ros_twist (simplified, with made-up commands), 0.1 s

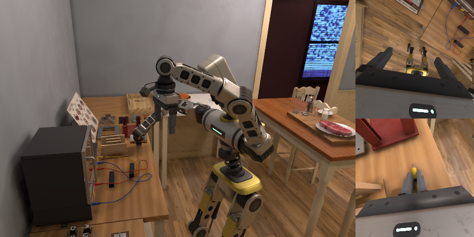R 296 -624 16, -24 -67 -70, -94 34 0, 11. L 461 145 491, 0 0 -100, 0 -100 0, 110. Base. Camera 825 921 858, -44 -82 -37, -89 46 3

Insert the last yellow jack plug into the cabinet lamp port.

right_twist: {linear: {x: 0.011, y: 0.027, z: 0.090}, angular: {x: 0.00, y: 0.00, z: 0.00}}
right_gripper: {position: 0.000}
left_twist: {linear: {x: 0.000, y: 0.000, z: 0.000}, angular: {x: 0.00, y: 0.00, z: 0.00}}
left_gripper: {position: 0.110}
cmd_vel: {linear: {x: 0.000, y: 0.000}, angular: {z: 0.00}}
